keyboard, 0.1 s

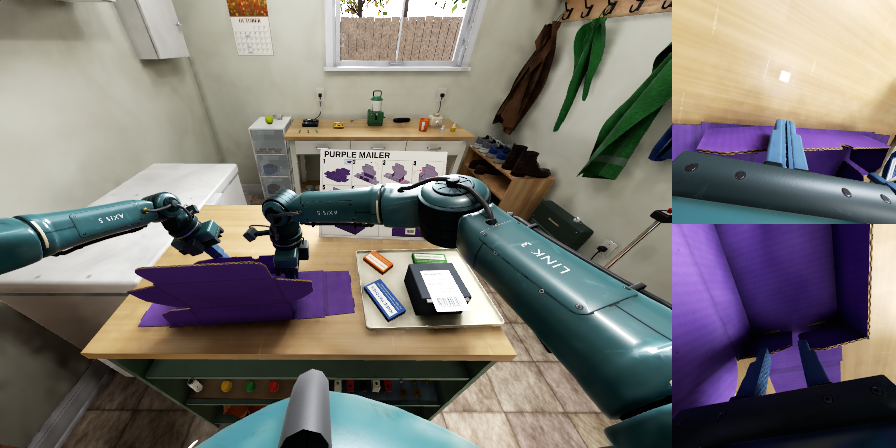R -108 462 354, 0 100 -8, -7 8 99, 36. L -327 481 446, 33 94 13, 94 -34 7, 0. Base. Camera 540, 0 62 78, 100 0 0

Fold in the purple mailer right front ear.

R> w1 k1 z2 L> s2 z5
